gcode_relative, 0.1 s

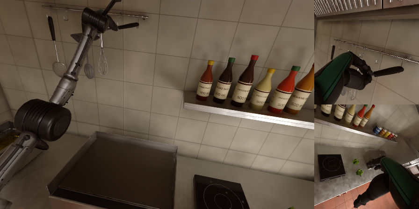R 553 -82 761, 6 0 -100, 100 0 6, 96, tips 15 -12 123, 21 106 124, 4 106 125, -13 107 122, -28 104 102. L 526 698 858, 77 49 -41, 26 -83 -50, 0, tips 15 -38 124, 24 -51 125, 7 -54 125, -10 -42 56, -22 -42 51. Camera 241 -28 874, 56 70 -46, 81 -58 10

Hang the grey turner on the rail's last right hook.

T2 G91 G1 X0.6 Y0.2 Z-4.1 A0.2 B-0.1 C0.0 S0.0
